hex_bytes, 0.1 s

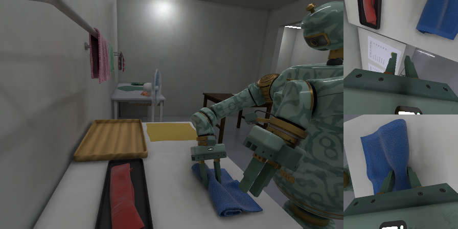R 155 367 528, 15 89 -44, -97 5 -23, 36. L 180 239 329, -40 91 -10, 88 42 21, 22. Base. Camera 386, 1 26 97, 100 -6 0

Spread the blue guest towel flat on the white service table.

800800800800800800B24800800800800800800CC7800800800
